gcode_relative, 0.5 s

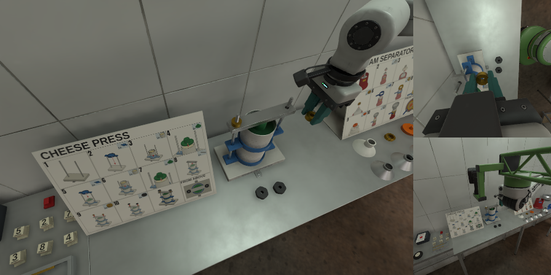R 720 -211 274, 0 0 -100, -100 1 0, 27. Base. Camera 508 169 668, 52 -20 -83, -36 -93 0

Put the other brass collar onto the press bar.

G91 G1 X58.5 Y-7.2 Z26.9 A-0.1 B0.0 C0.0 S0.3
